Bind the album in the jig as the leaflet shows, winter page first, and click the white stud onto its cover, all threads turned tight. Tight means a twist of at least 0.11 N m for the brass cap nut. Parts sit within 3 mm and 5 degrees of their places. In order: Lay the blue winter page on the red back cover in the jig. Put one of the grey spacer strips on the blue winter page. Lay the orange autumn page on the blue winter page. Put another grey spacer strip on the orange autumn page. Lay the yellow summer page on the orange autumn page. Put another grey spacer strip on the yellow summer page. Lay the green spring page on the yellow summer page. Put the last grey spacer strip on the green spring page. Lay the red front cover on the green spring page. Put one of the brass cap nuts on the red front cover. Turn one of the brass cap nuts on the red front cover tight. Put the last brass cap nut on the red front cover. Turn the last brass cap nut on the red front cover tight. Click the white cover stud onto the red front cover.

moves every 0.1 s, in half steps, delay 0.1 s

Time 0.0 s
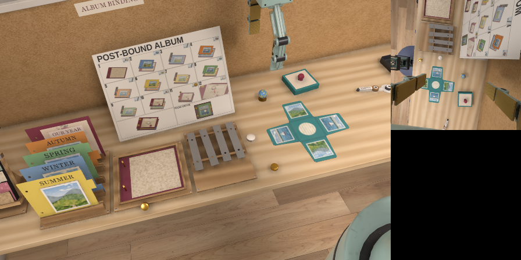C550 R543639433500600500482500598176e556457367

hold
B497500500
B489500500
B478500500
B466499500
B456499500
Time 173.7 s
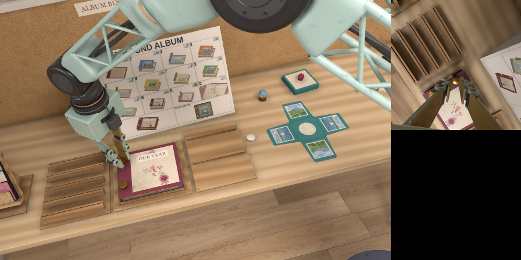C550 R428687381500600501554499584022e522543341

R500500500501586501500
R500500500501586501500
R500500500500584500500
R500500500499584501500
R500500500499586501500
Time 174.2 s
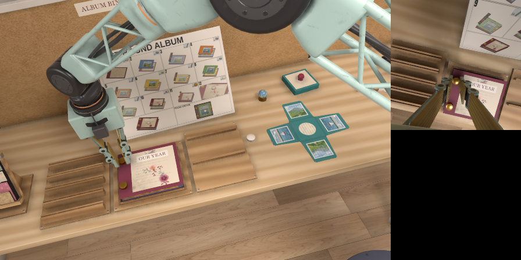C550 R428687381500600501598499521022e521543340

R501500501500586500500
R501502501500584500500
R500502500501584501500
R500502500501584501500
R500502500501584501500
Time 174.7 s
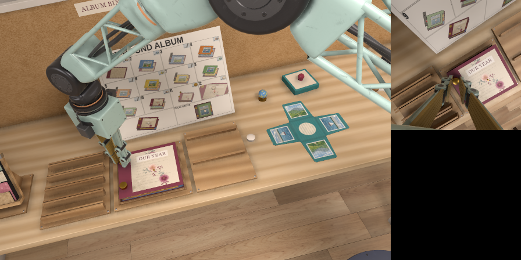C550 R428687381501600500584500446022e521543341

R501502501499586501500
R501502501501586501500
R501502501501584501500
R500502500500584500500
R500502500500580500500
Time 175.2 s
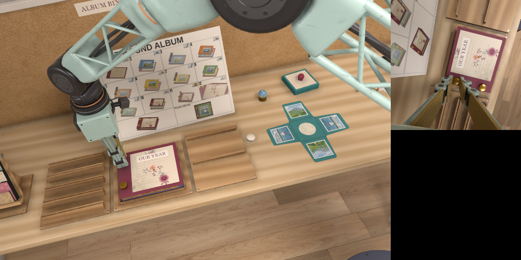C550 R428687381500600501521501402022e522543341

R501502499500552500500
hold
hold
hold
R500502500500494500510
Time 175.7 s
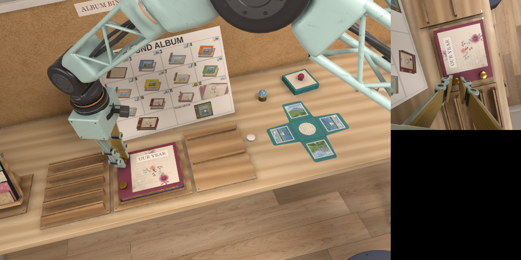C550 R428687381500600501482501402022e522543341

R500502500500486500509
R500502500500460500500
R500500500500432500500
R500500500500416497500
R500500500501412499500
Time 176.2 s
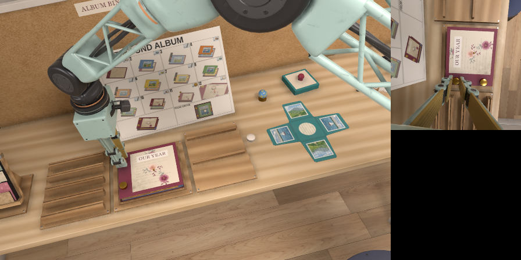C550 R428687381500600500517501401022e522543341

R500500500500414500500
R503500500500416500500
R500500500500416500500
R500500500500416500500
R500498500499416499500
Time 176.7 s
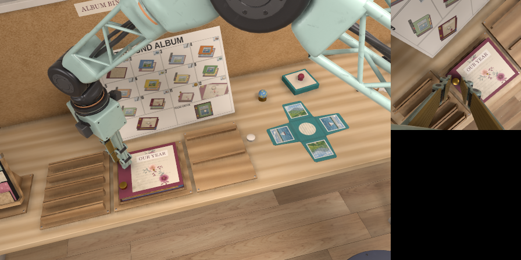C550 R428687381500600501582501443031e522543341

R500500500499416499500
R500500500500418500500
R500500500500418500500
R500500500500416500500
R500500500500416500500
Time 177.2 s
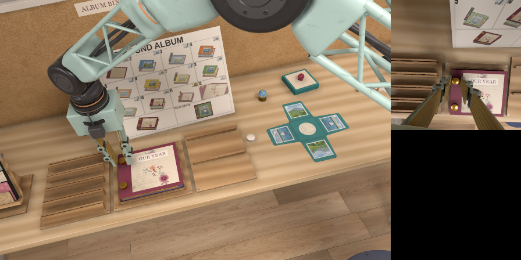C550 R428687381500600500599500516031e522543341

R500500500500416500500
R500500500501416499500
R500500500501416499500
R500500500500416500500
R500500500500416500500
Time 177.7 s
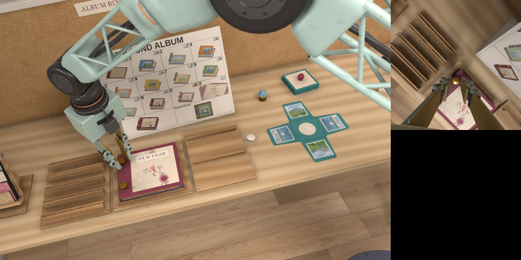C550 R428687381500600501559499581031e522543341

R500500500500416500500
R500498500500416500500
R500498500500418500500
R500500500500418500500
R500500500501416499500
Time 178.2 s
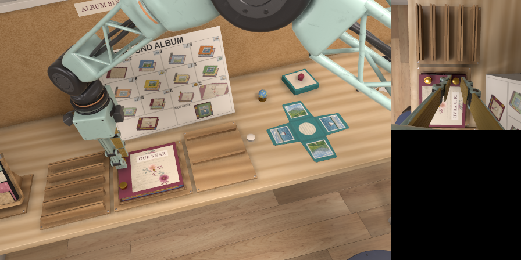C550 R428687381500600500486500599031e522543341

R500500500501416499500
R499500499500416500500
R500500500499416499500
R501500501499416499500
R500500500500416500500
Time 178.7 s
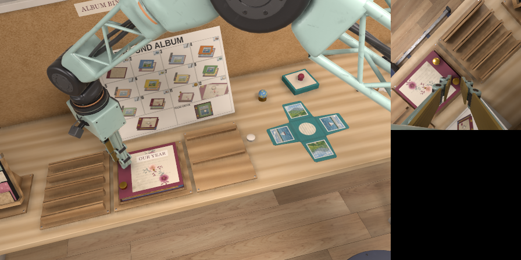C550 R428687381500600500420500561031e522543341

R500500500500416500500
R500500500500416500500
R499500501500418500500
R500500500500418500500
R500500500500422500469
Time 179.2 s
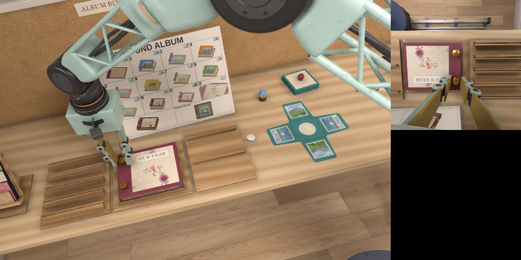C550 R428687381500600500401500488031e522543341

R500500500500446500500
R500500500500480500500
R500500500500526500500
R500500500500564500500
R500500500500580500500
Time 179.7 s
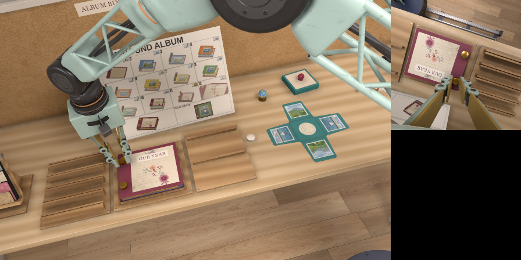C550 R428687381500600500404500471021e522543341

R500500500500584500500
R500500500500584500500
R500500500500582500500
R500500500500582500500
R500500500501582501500
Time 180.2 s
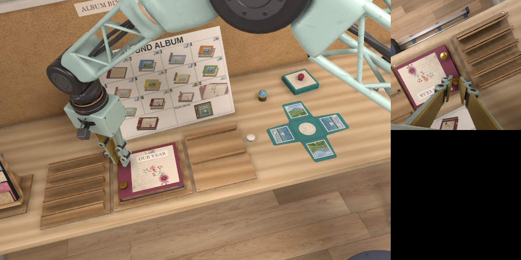C550 R428687381500600500411500545021e521543341

R500500500501582501500
R500500500500582500500
R500500500500582500500
R500500500500582500500
R500500500500582500500
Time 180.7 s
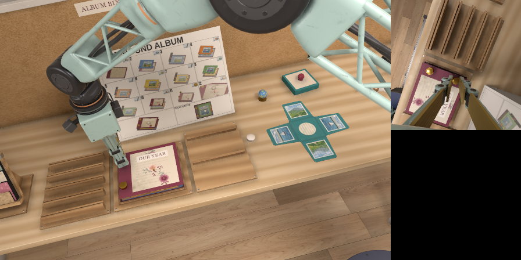C550 R428687381500600501466500594021e522543341

R500500500500582500500
R500500500501582501500
R500502500501582501500
R500502500500582500500
R500502500500582500500
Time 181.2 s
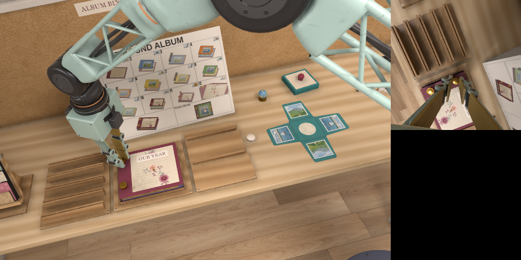C550 R428687381500600501540499591021e522543341

R500502500500584500500
R500502500500584500500
R500502500499582501500
R500502500499582501500
R500502500500582500500
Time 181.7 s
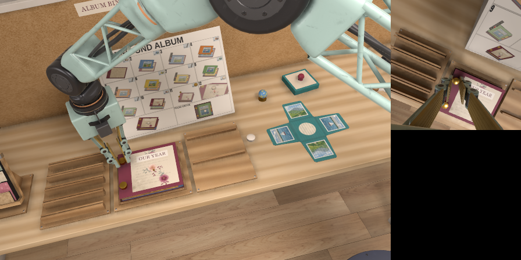C550 R428687381500600500593500538021e521543341

R500502500500582500500
R500502500501582501500
R500502500500582500500
R500502500500582500500
R500502500499582501500
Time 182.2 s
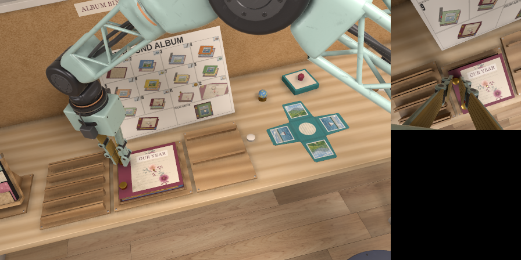C550 R428687381501600501593500464021e521543341

R500502500500582503500
R500502500501578501500
R500502500500550500500
R500502500500520500500
hold
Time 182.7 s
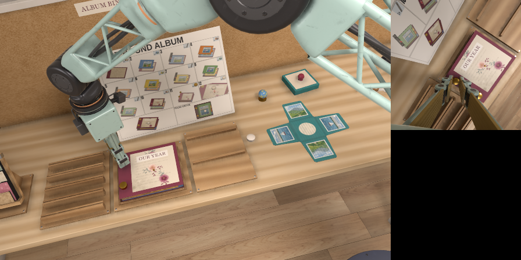C550 R428687381500600500557500418021e521543341

hold
R500502500500530500500
R500502500500554500500
R500502500500542500500
hold
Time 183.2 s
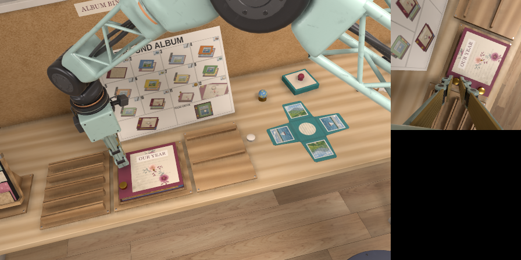C550 R428687381500600500537500407021e522543341

R500502500500504500500
hold
R500502500500502500516
hold
hold
hold
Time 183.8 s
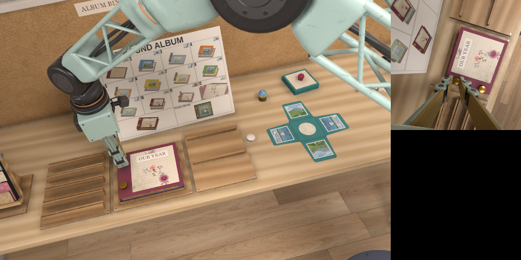C550 R428687381500600500534500406025e522543341

hold
hold
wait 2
R503488500
R510478502500500500508
R532468506500502500500
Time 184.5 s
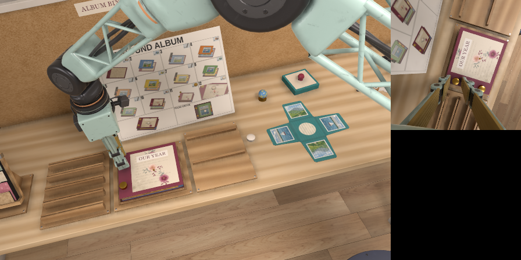C550 R428686381500600500534500406037e522543341

R557468513500504500500
R590474519500508500500
R612486524499510499500
R625494526499512499500
R626498527499512499500
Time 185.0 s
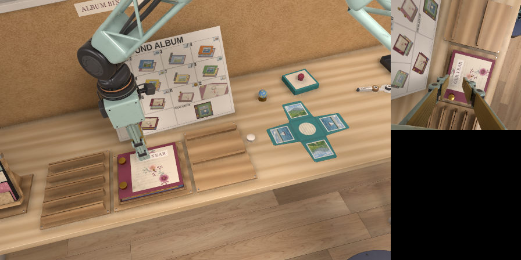C550 R449680385499600501528501404045e534528342

R627498526499512496500
R625502526499512496500
R626506527499514496500
R626508527499514496500
R626510527500514494500
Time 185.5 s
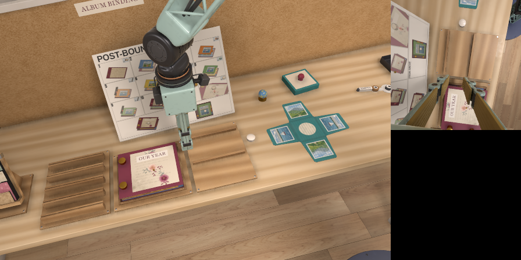C550 R482681392497600501516501401045e552512347

R626512527500514494500
R626514527499516496500
R623516527499516496500
R619516525499516496500
R609518523500516494500
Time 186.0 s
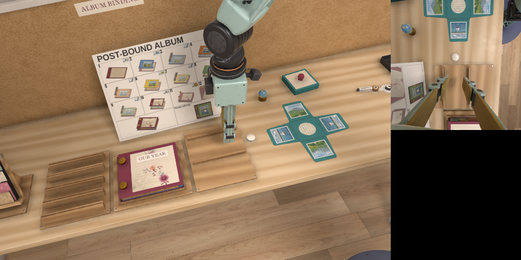C550 R515684398498600500503500400045e568504353

R584516519500512494500
R553512512500508494500
R525508507
hold
R500500500500500497500
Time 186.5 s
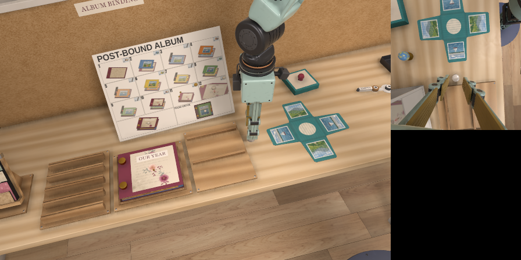C550 R531687401499600500494500400045e576502358

hold
R500500500
R500502500
R500510500
R499520501
R499532501
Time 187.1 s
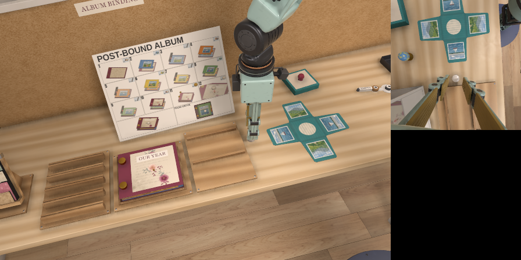C550 R531688402500600500494500400045e575502359

R499536501
R500530500501500499500
R500518500
R500506500
hold
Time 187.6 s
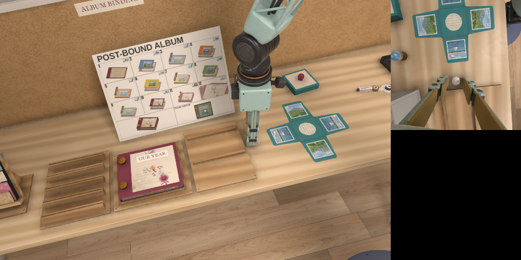C550 R531695402501600501494501400045e571507362

hold
hold
R500500500500500500460
R500500500500500500460
R500500500500500500460
R500500500500500500466
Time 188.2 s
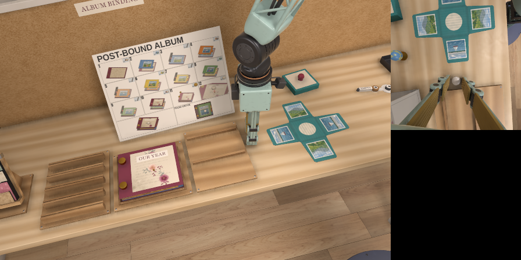C550 R531695402501600501494501400034e571507362

hold
hold
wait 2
R500490500
R496480498500498500500
R481466490500496500500
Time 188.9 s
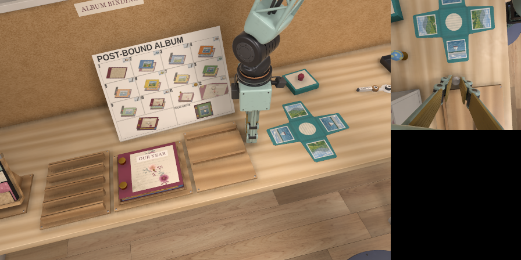C550 R531694402500600501494501400026e571507362

R458462483500494500500
R429464472499490499500
R407472465499486499500
R393480458500484500500
R389484457500486503500
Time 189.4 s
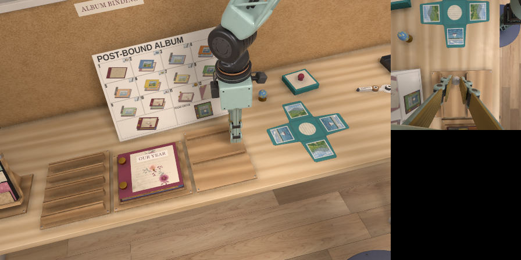C550 R515685396502600501503501400026e568504354

R388488455498486504500
R388490455498486504500
R388494455498486504500
R388496455498486504500
R388500455498486504500
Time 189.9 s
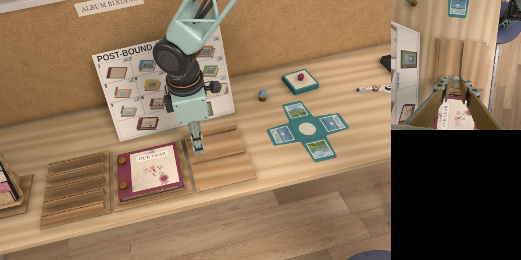C550 R485682384502600501516501401026e553510344

R389502457498488504500
R392508457498490504500
R400510460498490504500
R424508471500492506500
R450506483500496506500
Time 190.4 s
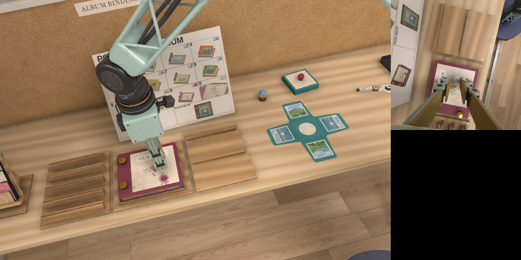C550 R458683373503600501526500404026e538520337

R476502492
R493504498
hold
hold
hold
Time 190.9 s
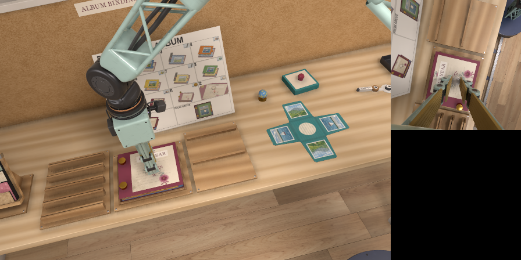C550 R453684372500600501527500404026e535523336

hold
R500502500
R500506500
R500510500
R501514501
R501512501
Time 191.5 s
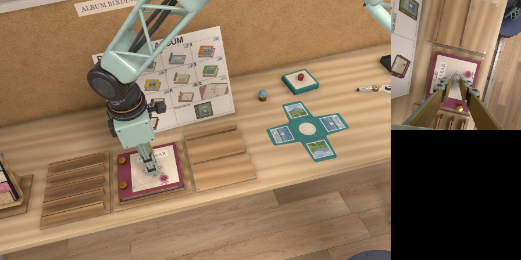C550 R453685372500600500527500404026e535523336

R500510500
R500506500
R500506500
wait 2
R500504500
R500502500
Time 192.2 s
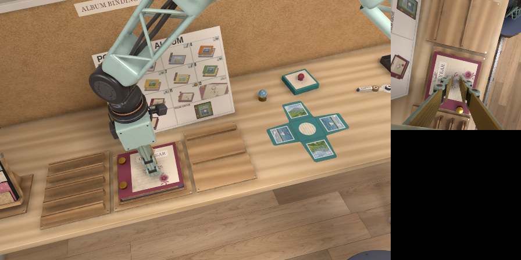C550 R453687372500600501527501404026e534524336

R500498500
R500496500
R500494500
hold
R499494501
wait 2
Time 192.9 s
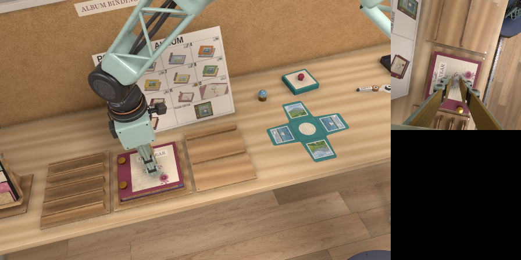C550 R453686372501600500527500404026e534524336

hold
R500500500
hold
R500502500
R501502499500500500516
hold
